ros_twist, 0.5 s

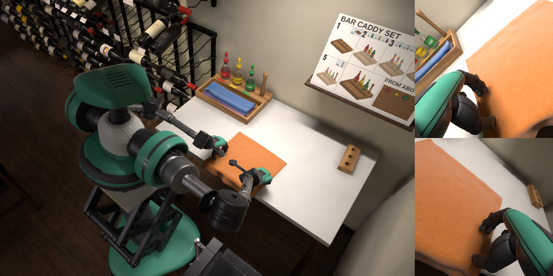R 367 -424 21, 1 1 -100, 100 -9 1, 46, tips 15 16 124, 24 77 125, 7 78 125, -10 40 66, -21 39 59. L 386 -192 23, 0 1 -100, -100 7 0, 47, tips 15 -16 125, 24 -77 126, 6 -78 125, -10 -40 66, -21 -39 60. Base. Camera -304 -698 1169, 49 41 -77, 63 -77 -1

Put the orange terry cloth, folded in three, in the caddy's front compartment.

right_twist: {linear: {x: 0.000, y: 0.001, z: -0.010}, angular: {x: 0.00, y: 0.00, z: 0.00}}
right_gripper: {position: 0.046}
right_thumb: {thumb_x: 0.000, thumb_y: 0.000, thumb_z: 0.000}
right_index: {index_x: 0.000, index_y: 0.000, index_z: 0.000}
right_middle: {middle_x: 0.000, middle_y: 0.000, middle_z: 0.000}
right_ring: {ring_x: 0.000, ring_y: 0.000, ring_z: 0.000}
right_little: {little_x: 0.000, little_y: 0.000, little_z: 0.000}
left_twist: {linear: {x: 0.001, y: 0.000, z: -0.010}, angular: {x: 0.00, y: 0.00, z: 0.00}}
left_gripper: {position: 0.047}
left_thumb: {thumb_x: 0.000, thumb_y: 0.000, thumb_z: 0.000}
left_index: {index_x: 0.000, index_y: 0.000, index_z: 0.000}
left_middle: {middle_x: 0.000, middle_y: 0.000, middle_z: 0.000}
left_ring: {ring_x: 0.000, ring_y: 0.000, ring_z: 0.000}
left_little: {little_x: 0.000, little_y: 0.000, little_z: 0.000}
cmd_vel: {linear: {x: 0.000, y: 0.000}, angular: {z: 0.000}}
